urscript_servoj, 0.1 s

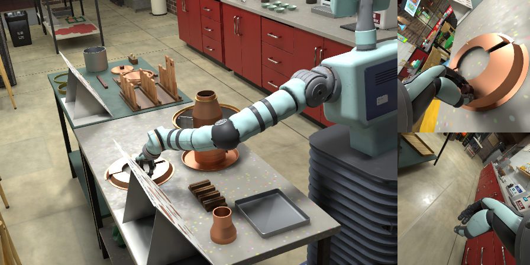R joints 39 85 -49 109 61 -61 85, 502 -413 839, 0 0 -100, 96 -29 0, 14, tips 12 26 104, 18 53 106, 4 53 105. L joints 8 75 -10 69 85 -44 19, 452 654 789, 0 1 -100, -94 -35 0, 19, tips 13 -25 104, 18 -57 105, 4 -56 105. Torso joints 219. Base. Camera -977 1245 1687, 78 -45 -44, -53 -85 -7
servoj([0.6779, 1.4843, -0.8472, 1.8987, 1.0664, -1.0710, 1.4870]) # right
rq_move(212) # right
set_thumb([0.012, 0.026, 0.104]) # right
set_index([0.018, 0.053, 0.106]) # right
set_middle([0.004, 0.053, 0.105]) # right
servoj([0.1478, 1.3129, -0.1811, 1.2051, 1.4920, -0.7608, 0.3347]) # left
rq_move(194) # left
set_thumb([0.013, -0.025, 0.104]) # left
set_index([0.018, -0.057, 0.105]) # left
set_middle([0.004, -0.056, 0.105]) # left
set_torso([0.219])
set_base([0.000, 0.000, 0.0000])

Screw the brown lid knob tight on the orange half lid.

servoj([0.6784, 1.4848, -0.8470, 1.8997, 1.0668, -1.0722, 1.4877]) # right
rq_move(210) # right
set_thumb([0.012, 0.027, 0.104]) # right
set_index([0.018, 0.053, 0.105]) # right
set_middle([0.004, 0.052, 0.105]) # right
servoj([0.1527, 1.3067, -0.1746, 1.1880, 1.5332, -0.7650, 0.2763]) # left
rq_move(190) # left
set_thumb([0.012, -0.024, 0.104]) # left
set_index([0.018, -0.058, 0.105]) # left
set_middle([0.004, -0.058, 0.105]) # left
set_base([0.000, 0.000, 0.0006])
